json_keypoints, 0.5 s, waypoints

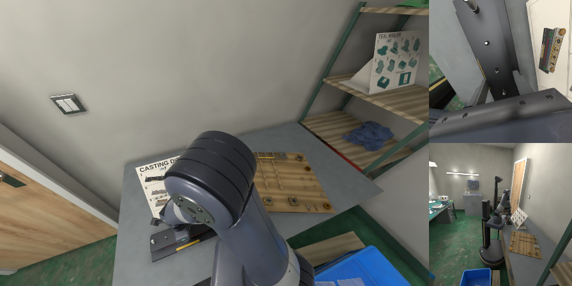R 165 319 71, 0 0 -100, 88 48 0, 56. Base. Head 9 45. Camera 21 168 765, 70 11 -71, 16 -99 0
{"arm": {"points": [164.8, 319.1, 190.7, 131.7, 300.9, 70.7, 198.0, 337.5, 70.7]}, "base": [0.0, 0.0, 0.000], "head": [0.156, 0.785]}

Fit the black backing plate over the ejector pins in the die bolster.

{"arm": {"points": [164.5, 319.0, 189.5, 124.7, 297.1, 69.5, 204.1, 341.0, 69.5]}, "base": [0.0, -0.1, 0.000]}
